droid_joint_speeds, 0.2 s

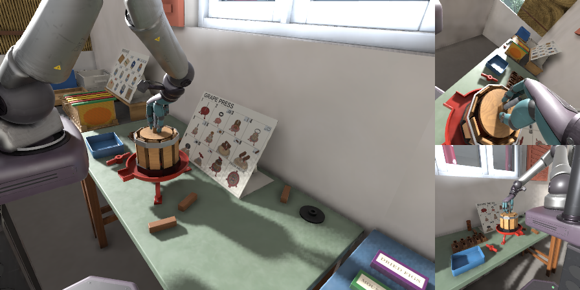R joints 54 46 62 117 -1 42 -91, 395 86 220, -5 4 -100, -4 100 4, 19, tips 15 28 125, 24 63 126, 5 62 125, -11 43 56, -22 42 51. Torso joints 740. Base. Camera 64 -661 569, 56 69 -46, 79 -61 5

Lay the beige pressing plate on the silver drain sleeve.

[-0.02, 0.03, -0.03, 0.00, -0.02, -0.03, 0.00, 0.74, 0.000, -0.029, 0.001, 0.001, 0.025, 0.001, 0.000, 0.026, 0.001, 0.000, 0.000, 0.000, 0.000, 0.000, 0.000, 0.000, 0.000, 0.000, 0.00]
